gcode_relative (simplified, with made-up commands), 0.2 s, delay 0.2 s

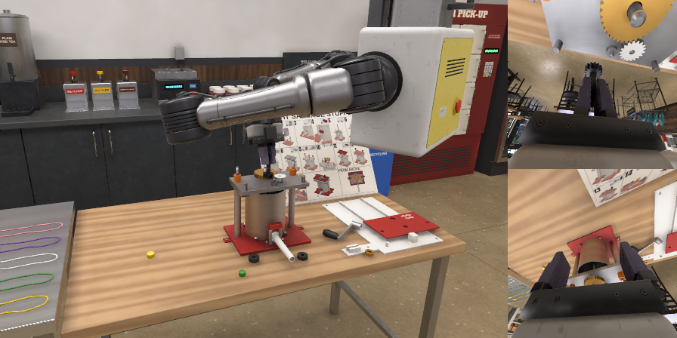R 501 -51 290, 0 0 -100, -69 -73 0, 82. L 330 154 288, -29 17 -94, -48 -88 -1, 10. Base. Camera -325 1005 631, 61 -73 -33, -77 -64 1

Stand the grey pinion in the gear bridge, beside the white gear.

T2 G91 G1 X1.0 Y-4.7 Z-0.1 A0.0 B0.0 C0.0 S0.0
